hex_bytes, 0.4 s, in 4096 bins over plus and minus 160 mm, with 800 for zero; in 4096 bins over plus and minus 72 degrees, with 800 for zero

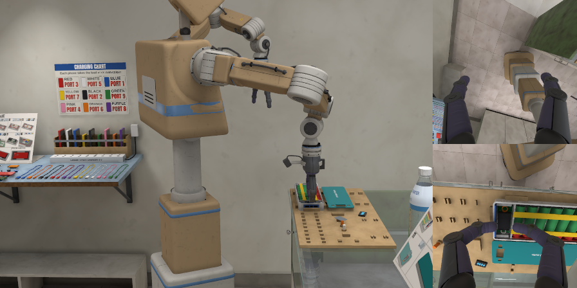R 280 543 1604, -1 100 0, 6 0 100, 24, tips 0 -21 130, 0 20 130. L 175 313 2188, 0 100 0, 35 0 -94, 126, tips 0 75 146, 0 -74 147. Base. Camera 580, -1 22 98, 100 3 0

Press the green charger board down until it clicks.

7FF8027E2802803445EB480083C8028007BF801800800800800800800000800800800800800800800800800
